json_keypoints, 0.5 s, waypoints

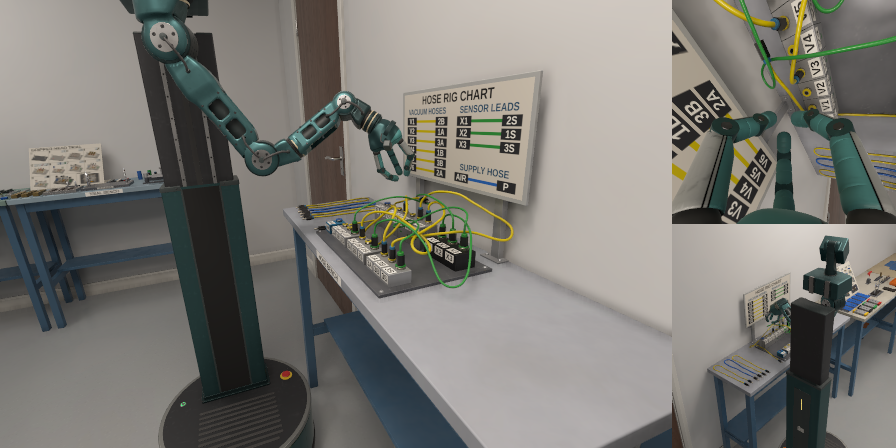R 202 553 1065, -4 44 -90, -80 -56 -24, 21, tips 0 -19 152, 16 9 152, -16 9 152. Base. Camera 1078 65 1230, -91 30 -30, 33 94 -6
{"arm": {"points": [206.6, 499.5, 1172.2, 218.0, 564.0, 1069.7, 185.4, 541.3, 1059.9], "thumb": [0.0, -19.0, 152.4], "index": [16.2, 9.3, 152.5], "middle": [-16.2, 9.3, 152.3]}, "base": [0.0, 0.0, 0.000]}

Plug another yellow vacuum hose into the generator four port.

{"arm": {"points": [196.2, 505.3, 1149.6, 212.6, 565.6, 1045.1, 180.5, 542.9, 1034.9], "index": [15.8, 9.1, 151.9], "middle": [-16.1, 9.7, 152.3]}, "base": [0.1, 0.0, 0.000]}
